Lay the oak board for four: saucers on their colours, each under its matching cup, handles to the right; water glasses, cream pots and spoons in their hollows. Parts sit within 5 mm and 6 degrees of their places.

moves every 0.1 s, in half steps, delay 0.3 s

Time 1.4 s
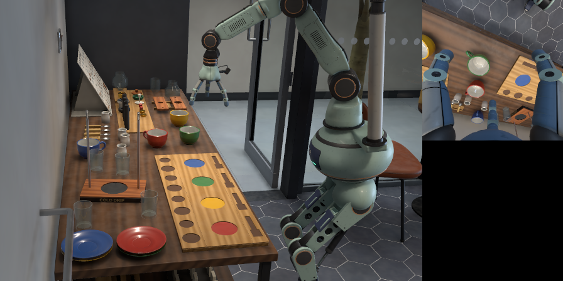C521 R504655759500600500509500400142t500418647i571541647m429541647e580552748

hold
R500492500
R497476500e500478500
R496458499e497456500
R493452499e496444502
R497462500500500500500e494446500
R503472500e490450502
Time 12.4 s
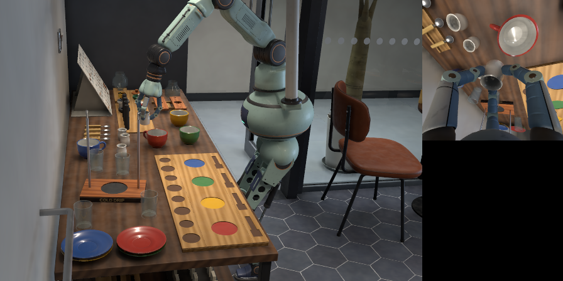C521 R444669733479598492578511438034t500476646i523513646m480512647e510554780

R560534420
R552554429500502500500
R541570445
R527572465
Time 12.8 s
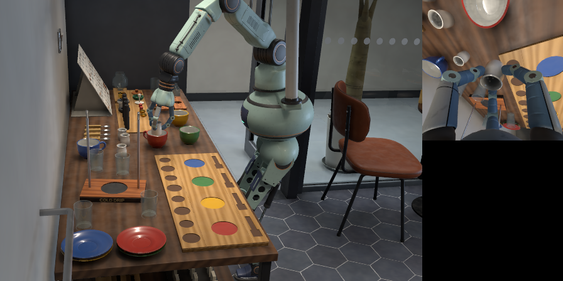C521 R458674715480598492577511437034t500476646i523513646m480512647e515557769

R514564483
R504538495i484488492
hold
hold
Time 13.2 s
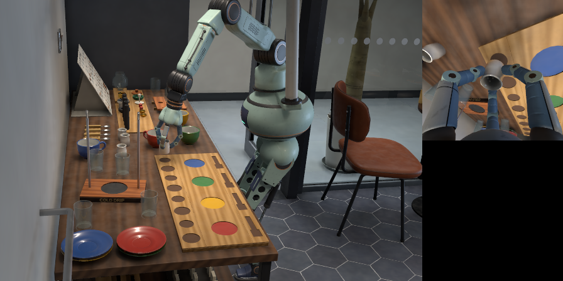C521 R465689706480598492576511436034t500476646i523513646m480512647e514567760

hold
R502508501497500497500
R502516501
R502516501
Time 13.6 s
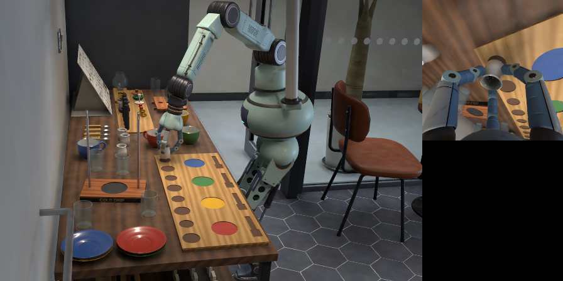C521 R465691706480598492577511437034t500476646i523513646m480512647e514568760

R500514500498500499500
R500508500
R500504500
hold
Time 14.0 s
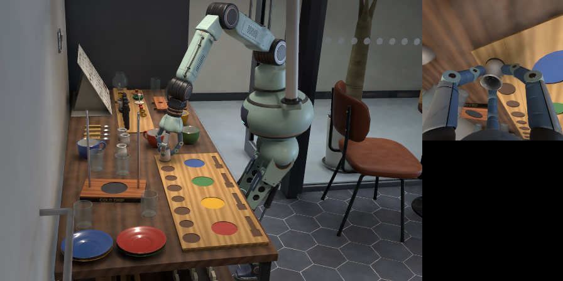C521 R465694706481598490577509436034t500476646i523513646m480512647e513570760

hold
Rt500510496i487492494m511493495
Rt500504499i495497499m504497499
Rt500499500i501500500m499500500
Rt500497500i503501500m498502500
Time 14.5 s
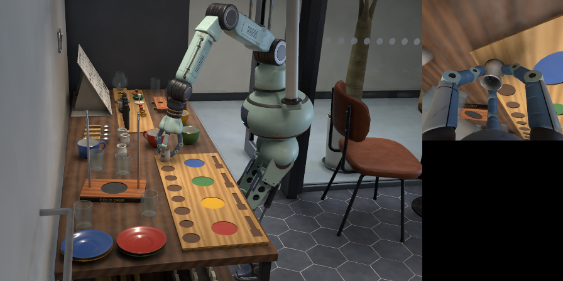C521 R465695706481598490577508436034t500476646i523513646m480512647e513570760

R500502500t500495500i504502500m496502500
Rt500492500i507504500m492505500
Rt500494500i504503500
Rm496503500
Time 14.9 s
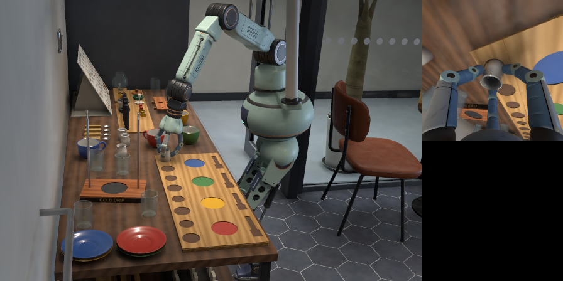C521 R465695706481598490577508436040t500472647i526514647m477513647e513570760

Ri499500500
Rm500500499
R500496500
R497472503
R489450509500502500500t500505500i495498500m504497500
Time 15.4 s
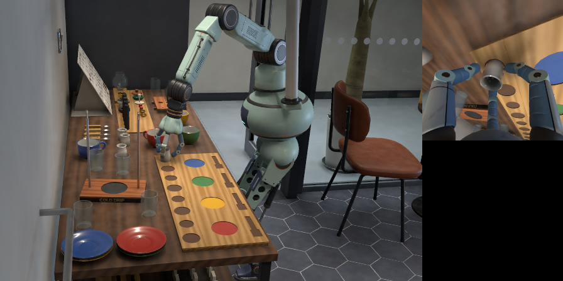C521 R465695706481598490577508436052t500466647i529517647m471517647e513570760

R467444527499508502500m504498500
R444454547497512500500t500505500i495497500m504498500
R428474560497516500500t500505500i496498500m504498500
R423496566496518502500t500503499i497498499m503498499
